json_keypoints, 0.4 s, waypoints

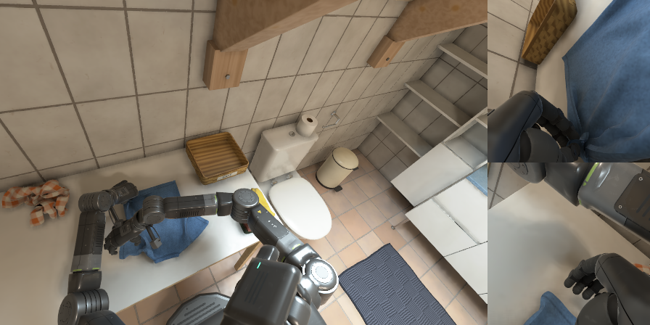R 447 211 51, 0 3 -100, 6 100 3, 56, tips 15 11 125, 21 83 126, 4 81 125, -12 81 122, -27 82 111. L 650 155 30, 35 3 -94, -28 96 -7, 0, tips 15 -41 123, 20 -56 125, 4 -54 125, -12 -50 122, -27 -52 110. Base. Camera 82 175 994, 45 -47 -76, -48 -84 23
{"right": {"points": [447.2, 206.8, 170.6, 444.9, 173.0, 49.4, 449.4, 248.6, 52.0], "thumb": [14.9, 11.4, 124.6], "index": [20.9, 82.8, 125.5], "middle": [3.9, 81.5, 125.1], "ring": [-12.4, 81.2, 121.8], "little": [-26.7, 82.4, 111.0]}, "left": {"points": [608.5, 150.8, 142.4, 647.2, 164.4, 29.2, 652.9, 145.3, 30.6], "thumb": [15.3, -41.3, 122.8], "index": [20.3, -55.7, 125.3], "middle": [4.0, -53.7, 124.8], "ring": [-12.3, -49.6, 122.0], "little": [-27.2, -51.9, 109.6]}, "base": [0.0, 0.0, 0.000]}

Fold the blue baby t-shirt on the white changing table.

{"right": {"points": [447.4, 204.7, 168.6, 445.9, 177.7, 47.5, 450.8, 241.0, 50.0], "thumb": [14.9, 16.7, 124.6], "index": [20.9, 76.1, 125.5], "middle": [3.9, 75.4, 125.1], "ring": [-12.4, 75.2, 121.8], "little": [-27.7, 90.4, 109.0]}, "left": {"points": [608.5, 150.8, 142.3, 647.2, 164.5, 29.1, 652.9, 145.3, 30.5], "thumb": [16.2, -49.4, 119.7], "index": [20.4, -48.8, 123.3], "middle": [4.3, -52.6, 123.9], "ring": [-12.3, -50.0, 122.0], "little": [-27.1, -51.8, 109.6]}}
